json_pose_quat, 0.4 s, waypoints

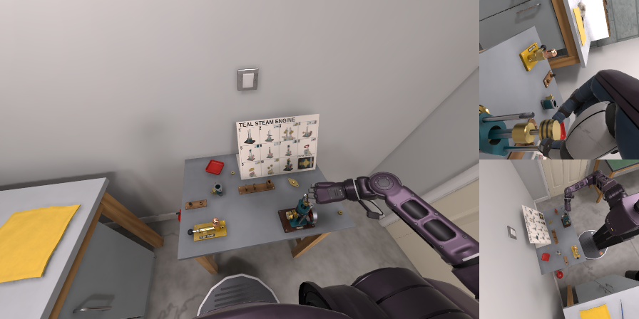R 352 -305 205, 48 16 -86, -8 99 14, 9, tips 12 24 104, 13 55 105, 5 38 53, -9 36 47, -18 35 43. Base. Camera 127 -17 710, 65 -11 -75, -17 -99 0
{"arm": {"position": [0.352, -0.305, 0.205], "rotation": [0.252, -0.021, 0.964, 0.076], "gripper": 0.009, "thumb": [0.012, 0.024, 0.104], "index": [0.013, 0.055, 0.105], "middle": [0.005, 0.038, 0.053], "ring": [-0.009, 0.036, 0.047], "little": [-0.018, 0.035, 0.043]}, "base": [0.000, 0.000, 0.000]}

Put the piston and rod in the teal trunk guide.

{"arm": {"position": [0.352, -0.305, 0.171], "rotation": [0.253, -0.021, 0.964, 0.076], "gripper": 0.000, "thumb": [0.014, 0.041, 0.099], "index": [0.015, 0.039, 0.100], "ring": [-0.009, 0.035, 0.047]}}
